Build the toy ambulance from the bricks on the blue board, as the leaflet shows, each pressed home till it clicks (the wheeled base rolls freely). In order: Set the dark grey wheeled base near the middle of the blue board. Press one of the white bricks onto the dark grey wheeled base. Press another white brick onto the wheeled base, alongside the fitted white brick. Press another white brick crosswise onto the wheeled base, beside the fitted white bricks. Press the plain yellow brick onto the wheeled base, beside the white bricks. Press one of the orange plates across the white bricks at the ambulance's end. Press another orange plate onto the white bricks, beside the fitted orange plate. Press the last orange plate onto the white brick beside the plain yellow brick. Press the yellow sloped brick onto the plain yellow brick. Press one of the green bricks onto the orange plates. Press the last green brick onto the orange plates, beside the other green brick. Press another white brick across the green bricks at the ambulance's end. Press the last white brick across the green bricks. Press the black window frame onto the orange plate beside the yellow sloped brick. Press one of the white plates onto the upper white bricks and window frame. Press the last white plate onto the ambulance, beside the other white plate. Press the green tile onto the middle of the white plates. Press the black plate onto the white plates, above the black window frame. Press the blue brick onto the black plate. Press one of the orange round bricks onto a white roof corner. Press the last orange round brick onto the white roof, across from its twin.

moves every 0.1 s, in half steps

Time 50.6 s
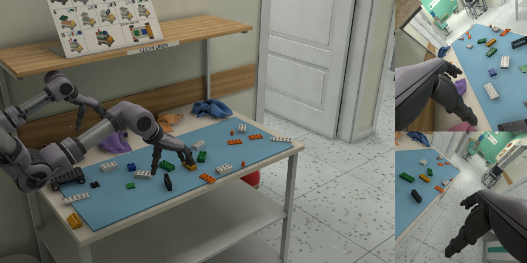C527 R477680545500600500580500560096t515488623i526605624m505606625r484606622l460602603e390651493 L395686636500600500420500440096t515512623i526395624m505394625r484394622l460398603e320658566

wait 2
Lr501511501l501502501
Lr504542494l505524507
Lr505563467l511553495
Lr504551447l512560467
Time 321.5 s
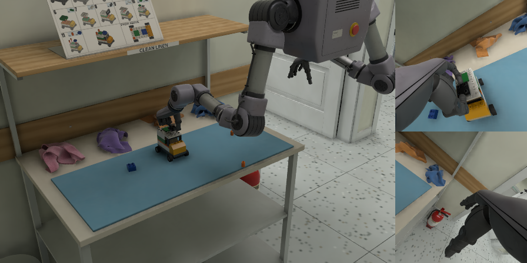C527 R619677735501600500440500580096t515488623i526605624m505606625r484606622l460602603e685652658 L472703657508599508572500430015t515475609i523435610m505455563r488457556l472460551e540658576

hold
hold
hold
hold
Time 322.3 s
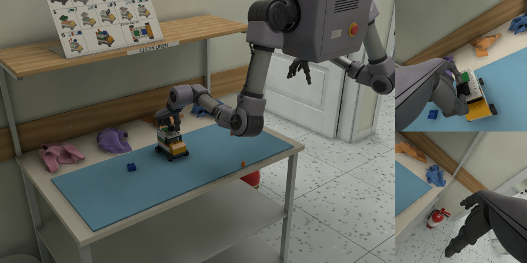C527 R618677735500600500440500580096t515488623i526605624m505606625r484606622l460602603e684652658 L472704657509599508571500429015t515475609i523435610m505455563r488457556l472460551e540658576

L502516500
L500512500
L500510500
L500506500
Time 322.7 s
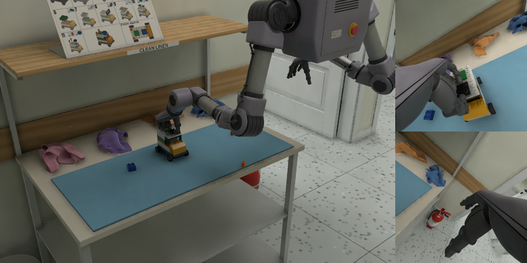C527 R618677735500600500440500580096t515488623i526605624m505606625r484606622l460602603e684652658 L472707657510599509570500429015t515475609i523435610m505455563r488457556l472460551e540658576

L500504500
L500506500
L500506500
L500504500
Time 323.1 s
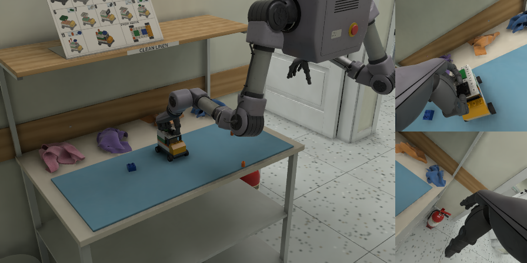C527 R618677735500600500440500580096t515488623i526605624m505606625r484606622l460602603e684652658 L472708657510599509570500429015t515475609i523435610m505455563r488457556l472460551e540658576

hold
hold
hold
L500504500500500498500
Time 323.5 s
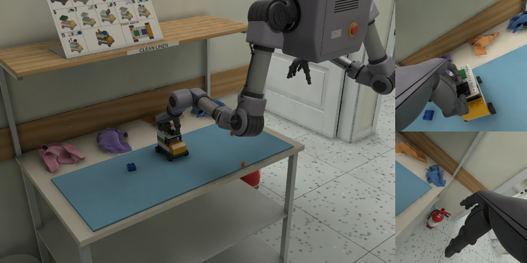C527 R618677735500600500440500580096t515488623i526605624m505606625r484606622l460602603e684652658 L472708657509599509570500429015t515475609i523435610m505455563r488457556l472460551e540658576

L500506500501500496500
L500506500
hold
hold
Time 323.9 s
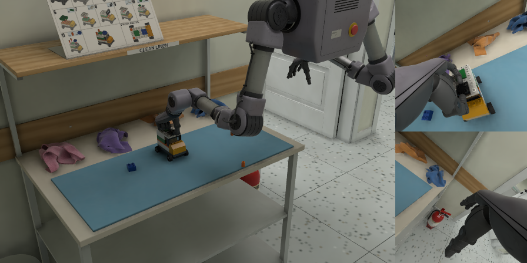C527 R618677735500600500440500580096t515488623i526605624m505606625r484606622l460602603e684652658 L472708657511599509570499429015t515475608i523435610m505455563r488457556l472460551e539658576

L500504500t501496499i500505498
L500502500t500499500i500502500
L500502500t500501500i500499500
L500500500
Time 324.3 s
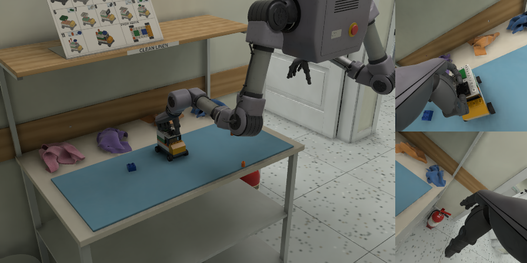C527 R618677735500600500440500580096t515488623i526605624m505606625r484606622l460602603e684652658 L471708657511599509570499429015t515475609i523435610m505455563r488457556l472460551e539658576

L500488500t500502500i500498500
L500478500
L500482500t500504500i500495500m500501504r500501504l500501503
L500492500i501495500m500500506r500502506l501502505
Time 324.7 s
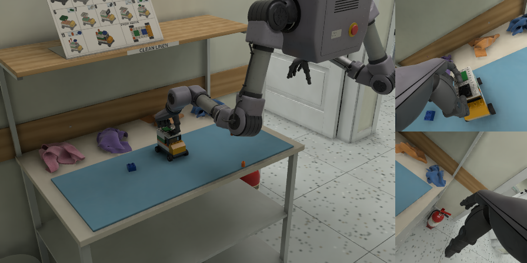C527 R618677735500600500440500580096t515488623i526605624m505606625r484606622l460602603e684652658 L471705657511599509570499429020t515479608i523431610m505456565r488458558l472461553e538658576

Lt501502500m500500506r500503507l501502506
Lm500500506r500501505
Lt501497500i500502500m500501506r500501504l500501504
L502500500495498505500t500494500i499506500r500500503
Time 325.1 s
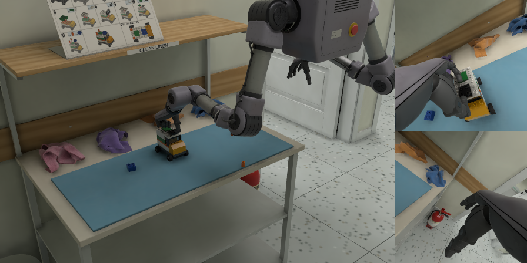C527 R618677735500600500440500580096t515488623i526605624m505606625r484606622l460602603e684652658 L471705657511599509570499429022t516479608i523429610m505456572r489460564l473462558e538658576

L502500502490494512500t500491500i499509500m500500502
L506500503487492514500t500490500i499511500
L504500503487494514500i500506500
L502500500490496510500t500495500i500506500
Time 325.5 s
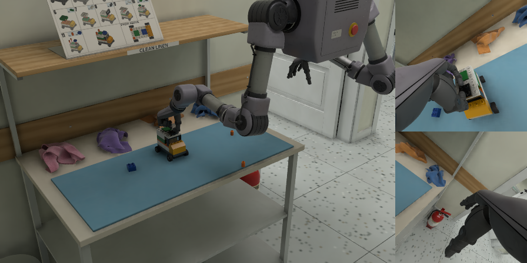C527 R618677735500600500440500580096t515488623i526605624m505606625r484606622l460602603e684652658 L472705657501600501573500432005t516468609i522440610m505457574r489460566l473463560e544660581

Lt500496500
Lt500504499i500504498
Lt501496497i499510495m500500498r500500498l500499498
Lt499500500i500501500m500499500r500500499l500499500
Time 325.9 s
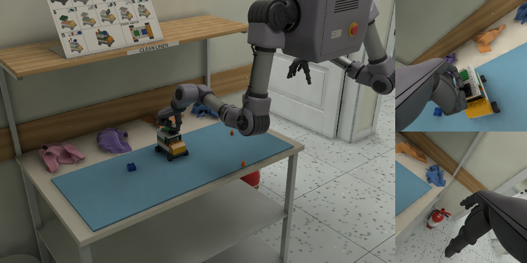C527 R618677735500600500440500580096t515488623i526605624m505606625r484606622l460602603e684652658 L472705657500600500574500432002t516468608i522446608m505457574r489460566l473463559e546660583

Lt499496501m500500501r500500501
L500502500t500498500i500499501m500500501r500500501
L500506500t500498501i500498501
L500510500t500499500
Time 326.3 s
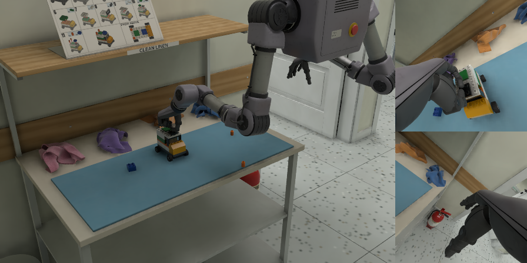C527 R618677735500600500440500580096t515488623i526605624m505606625r484606622l460602603e684652658 L472705657500600500574500432000t515464608i522446609m505456574r489460566l473462560e546660583

L500512500
L502512498i500499500
L503514496
L505518495498500498500
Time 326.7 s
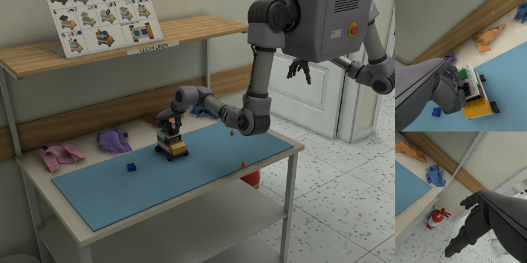C527 R618677735500600500440500580096t515488623i526605624m505606625r484606622l460602603e684652658 L472707657500600500574500432000t515463608i522445609m505456574r489460566l473462560e546660583

L507518493i500498501
L507516495t500501501i500498502
L507518493498500498500
Lt500499500i500500501
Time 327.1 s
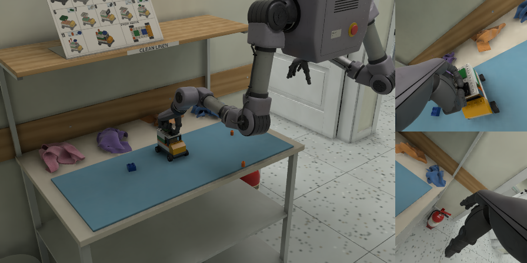C527 R618677735500600500440500580096t515488623i526605624m505606625r484606622l460602603e684652658 L472708657500600500574500432000t515463607i522445608m505456574r489460566l473462560e546660582

Lt501496499i500503499m500500497r500500498l500500498
L505512497t501493498i499506498r500500497
L500504500498500500500t501493498m500500497r500500497l500500497
L499496504m500500497r500500497
